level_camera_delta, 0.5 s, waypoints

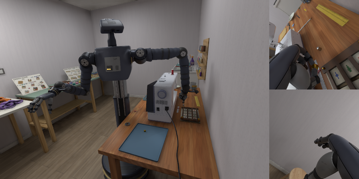R -607 340 739, -13 85 -51, -21 -53 -82, 96, tips 15 -12 123, 21 106 124, 4 106 125, -13 107 122, -28 104 102. L 455 562 1218, -15 99 6, -36 0 -93, 2, tips 18 -36 105, 18 -61 108, 7 -45 63, -10 -43 56, -22 -42 51. Base. Camera 644, -2 30 95, 100 7 0

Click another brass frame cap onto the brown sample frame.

R500501500t500500500i500500500m500500500r500500500l500500500 L502523507500500500498t501486492i504518488m500500500r500500500l501501501 B500500500
